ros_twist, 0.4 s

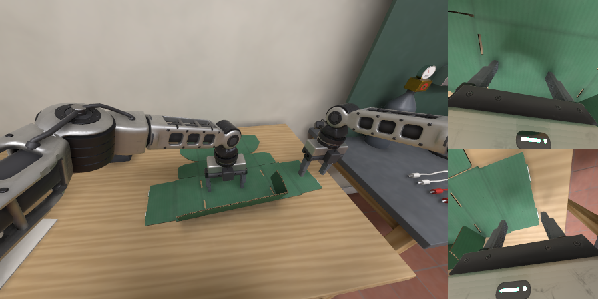R 520 -320 48, 0 7 -100, 13 -99 -7, 70. L 497 -24 15, 2 0 -100, 10 -99 0, 99. Base. Camera 124 -4 468, 78 -3 -62, -4 -100 0

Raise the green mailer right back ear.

right_twist: {linear: {x: -0.017, y: 0.000, z: -0.001}, angular: {x: 0.00, y: 0.00, z: -0.03}}
right_gripper: {position: 0.070}
left_twist: {linear: {x: 0.006, y: 0.000, z: 0.000}, angular: {x: 0.00, y: 0.00, z: 0.03}}
left_gripper: {position: 0.100}
cmd_vel: {linear: {x: 0.000, y: 0.000}, angular: {z: 0.000}}
